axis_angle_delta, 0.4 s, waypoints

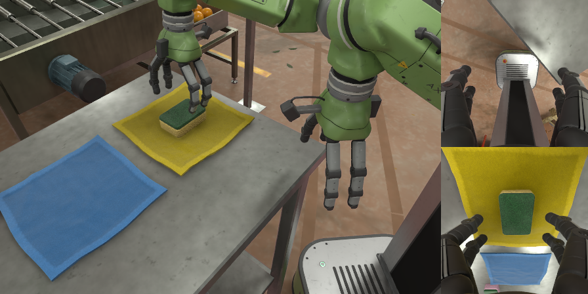R 568 -214 932, 9 9 -99, -72 70 0, 94, tips 18 -55 146, 18 55 146, -18 55 146, -18 -55 146. L 316 34 945, 0 0 -100, 0 -100 0, 126, tips 18 74 147, 18 -74 147, -18 -74 147, -18 74 147. Camera 511 403 1358, -3 -72 -69, -100 7 -2

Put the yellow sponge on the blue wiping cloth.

right position: -0.2 0.4 -5.5; rotation: 0.04 0.25 -0.97 1.0; gripper: 9.4; thumb: 0.0 -0.1 0.0; index: 0.0 0.0 0.0; middle: 0.0 0.0 0.0; ring: 0.0 0.0 0.0
left position: 0.0 0.0 -0.1; rotation: 0.09 -0.94 0.33 0.1
